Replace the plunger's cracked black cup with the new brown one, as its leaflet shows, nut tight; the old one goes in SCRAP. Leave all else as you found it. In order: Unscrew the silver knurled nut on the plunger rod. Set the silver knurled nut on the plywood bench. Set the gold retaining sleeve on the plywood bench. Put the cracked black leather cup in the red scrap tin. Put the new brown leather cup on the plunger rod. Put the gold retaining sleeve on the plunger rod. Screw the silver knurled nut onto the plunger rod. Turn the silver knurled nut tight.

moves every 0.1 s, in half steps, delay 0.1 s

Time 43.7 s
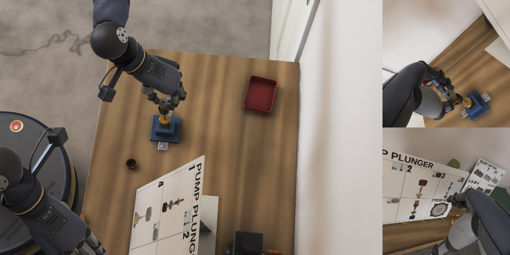C567 R452762310500600500577500436096t515488623i521606624m504606625r487607622l472604602e362738293 L487798395500600500402500520013t515468624i524440626m506441625r490457556l478458551e456750481

L507492526
L511520542
L517548555
L520570558t500488497i498508497
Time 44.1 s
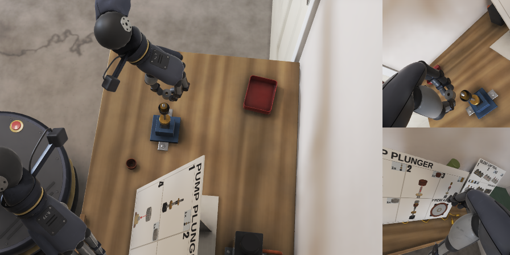C567 R452762310500600500577500436096t515488623i521606624m504606625r487607622l472604602e362738293 L490803405500600501402500520013t515468624i524440626m506441625r490457556l478458551e451751488

L519582556
L516588550
L513588545
L511586539
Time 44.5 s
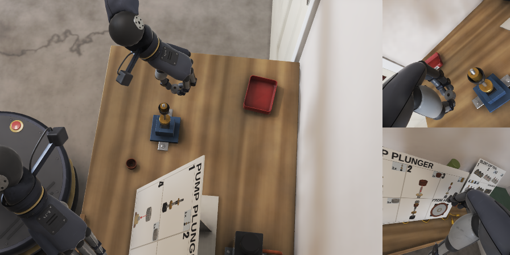C567 R452762310500600500577500436096t515488623i521606624m504606625r487607622l472604602e362738293 L493820414500600501402500520013t514469624i524440625m506441625r490457556l478458551e446754495

L509576527
L506562516
L501544507
L499528501t501490497i499506498m500503499
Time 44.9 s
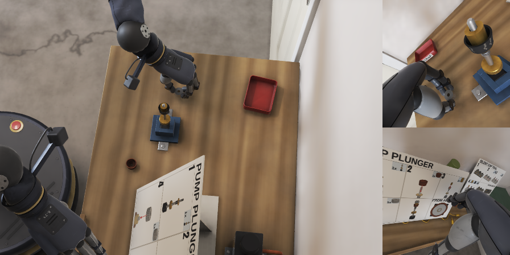C567 R452762310500600500577500436096t515488623i521606624m504606625r487607622l472604602e362738293 L494835419500600501402500520013t514469624i524440625m506441625r490457556l478458551e446756495

L499514499t500497499i500502499m500501499
L500504500500498500500t500501500i500499500m500499500
Lt500502500i500498500m500498500
Lt500503500i500497500m500497500
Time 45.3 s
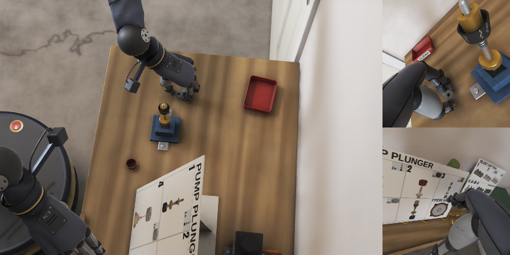C567 R452762310500600500577500436096t515488623i521606624m504606625r487607622l472604602e362738293 L494836419500600500402500519016t514470624i524439625m506440625r490457556l478458551e447757495

Lt500504500i500496500m500496500
Lt501506500i500492500m500493500r500502504l500502504
Lt501504500i500494500m500494500r500501504l500501503
Lt501502500r500502507l501502506
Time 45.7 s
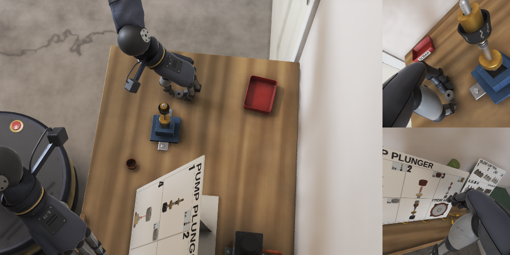C567 R452762310500600500577500436096t515488623i521606624m504606625r487607622l472604602e362738293 L494836419500600501402500519028t515476624i524432625m506433625r490459559l478460554e447757495

L499490499t500499500m500498500l500500503
L499470499t500499500r500500504l500500503
L499446496t500497500i499501500m500501500r500500503l500501503
L495420488t501492499i499503500m500503500r500500501l501501501
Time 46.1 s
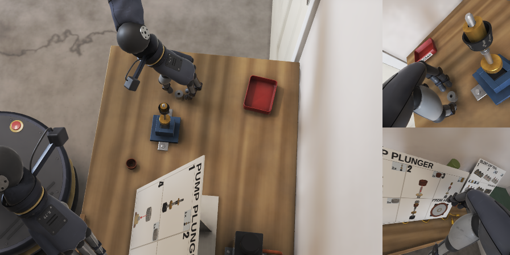C567 R452762310500600500577500436096t515488623i521606624m504606625r487607622l472604602e363738293 L494830418500600500402500519028t515475624i524431625m506432625r490459564l478460558e446756496

L490406477t500499500i500501500m501500500r500501502l501501502
L486404464t500495499i500503500m500502500r500501500l501500500e512482489
Re504504502 L484408452t500501500i501500500m501500500r500500501l500500501e524482476
L482414441500502500500t500495499i500503499m500503499r500500499l500500499
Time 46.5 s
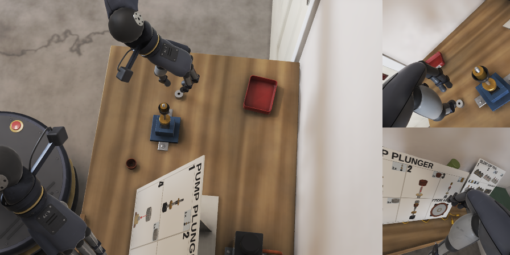C567 R452762310500600500577500436096t515488623i521606624m504606625r487607622l472604602e363739293 L491809411500600500402500519021t515470623i524434625m506434625r490460565l479461559e447752494

L479426438t500501500i500501500m500500501r500500501l500500501
L479440438t500496500i499503500m500502500r500500499l500500499
L480462448t500501500i500499500m500500501r500500501l500500501
L486490464t500503501i500499500m500499500
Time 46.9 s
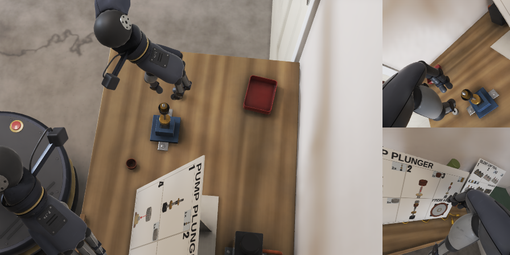C567 R452762310500600500577500436096t515488623i521606624m504606625r487607622l472604602e363739293 L487796398500600500402500520018t516468623i523436625m507435625r490460565l479461559e454750484

L494504481m500499500
L497506494
hold
hold
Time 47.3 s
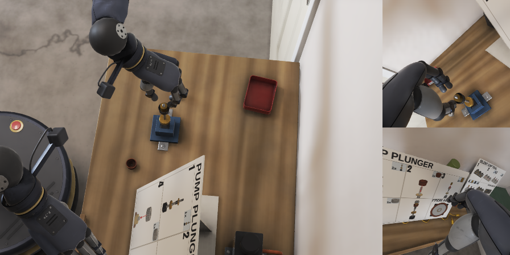C567 R452762310500600500577500436096t515488623i521606624m504606625r487607622l472604602e363739293 L486797396500600500402500520023t515472624i524434625m506434625r490460566l478461560e455750482

hold
L500510500
L500520500
L501526501
L500528500
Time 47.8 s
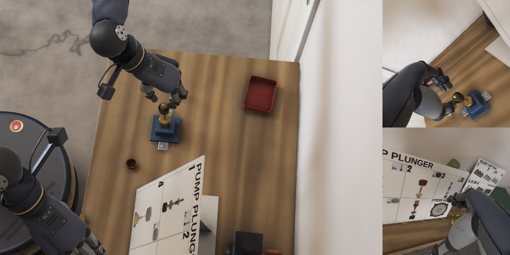C567 R452762310500600500577500436096t515488623i521606624m504606625r487607622l472604602e363739293 L486801396500600500402500520023t515472624i524434625m506434625r490460566l478461560e455751482

L500526500
L500520500
L500510500
hold
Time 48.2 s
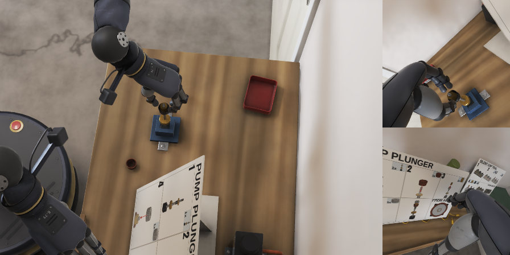C567 R452762310500600500577500436096t515488623i521606624m504606625r487607622l472604602e363739293 L486805396500600500402500520023t515472624i524434625m506434625r490460566l478461560e455753482

hold
Lt500495500i500504500m500505500
hold
hold
Lt500496500i500504500m500505500
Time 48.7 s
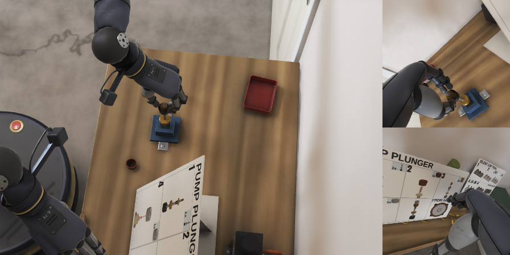C567 R452762310500600500577500436096t515488623i521606624m504606625r487607622l472604602e363739293 L486805396500600500402500520015t515468624i524438625m506438625r490460566l478461560e455753482

Lt500496500i500504500m500505500
hold
Lt500499500i500499500m500501500
Lt500495498i500501499m500501499r500500499l500500499
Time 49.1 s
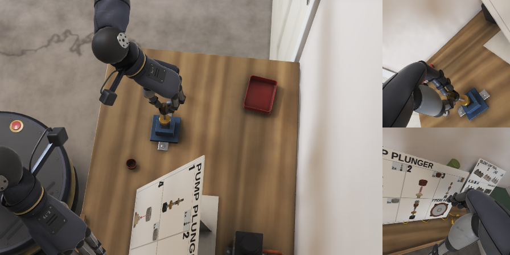C567 R452762310500600500577500436096t515488623i521606624m504606625r487607622l472604602e363739293 L486805396500600500402500520010t515466625i524440625m507442626r490460566l478461560e455752482

Lt501490497i499504499m499503498r500500497l501500497
Lt501489496i499506498m499505497
L500498500r500500497
L500492500i499506498m500505498r500500497l501499497
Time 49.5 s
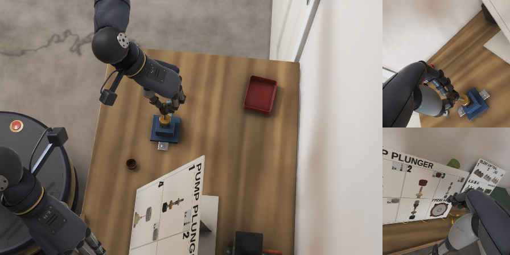C567 R452762310500600500577500436096t515488623i521606624m504606625r487607622l472604602e363739293 L486805396500600500402500520007t516464624i524440625m506443624r490460563l479461557e455752482

L500486500t500491497
L497486500i499506498m500504499r500500497
L497488500r500500497l500500498
L500494500
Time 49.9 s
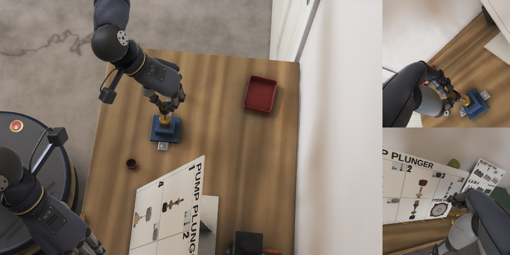C567 R452762310500600500577500436096t515488623i521606624m504606625r487607622l472604602e363739293 L486803396500600500402500520007t515464624i524440625m506443625r490460560l479460554e455752482

Lr500499497l500500498
hold
hold
L500484500r499499499l500499499
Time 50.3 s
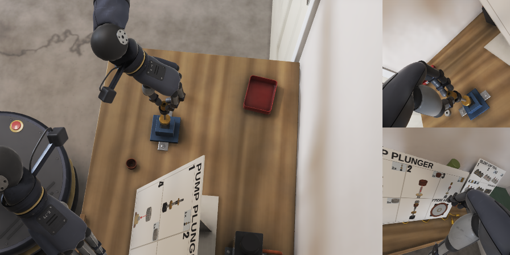C567 R452762310500600500577500436096t515488623i521606624m504606625r487607622l472604602e363739293 L486802396500600500402500520007t515464624i524440625m506443625r491459557l479460552e455752482

L499470499
Re500500500 L499466493e503484494
L499474484r500498499l500499499
L500498465
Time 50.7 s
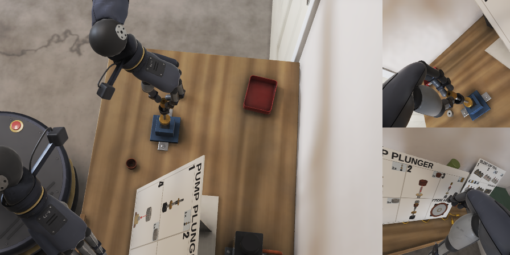C567 R452762310500600500577500436096t515488623i521606624m504606625r487607622l472604602e363739293 L486796394500600500402500520007t515464624i524440625m506443625r490458556l478459551e456749480

L500526446
L500550435
L500566435
L499574439
